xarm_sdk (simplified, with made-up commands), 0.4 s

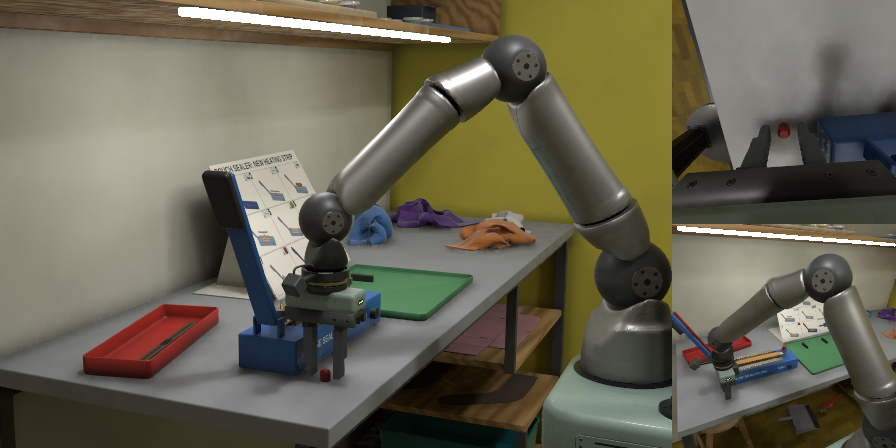R 432 307 20, 0 0 -100, 100 0 0, 33. Camera -116 1472 452, 41 -90 -17, -91 -42 1
arm.set_servo_cartesian([432.4, 307.3, 19.7, -180.0, 0.2, 90.1])
arm.set_gripper_position(254)

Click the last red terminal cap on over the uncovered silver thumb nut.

arm.set_servo_cartesian([432.4, 307.2, 16.3, -180.2, 0.0, 90.2])
